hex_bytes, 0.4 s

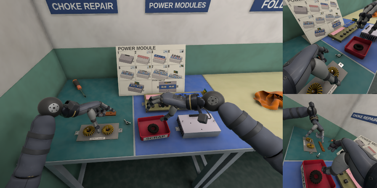R 62 436 379, -54 84 5, -76 -52 40, 61, tips 16 9 124, 24 85 126, 7 84 126, -10 40 66, -21 39 59. L -159 484 380, 52 84 -14, -39 9 -92, 71, tips 15 11 123, 16 -105 124, 5 -45 85, -10 -40 66, -22 -39 60. Base. Camera 1386, 0 65 76, 100 0 0

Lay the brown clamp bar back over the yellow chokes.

8008008008008008005EF8008008008008008008008008008008008008008008007F27F67FD7F77D87ED5757FF7A680B7F58808107FD7F87F3800800800800800800800800800
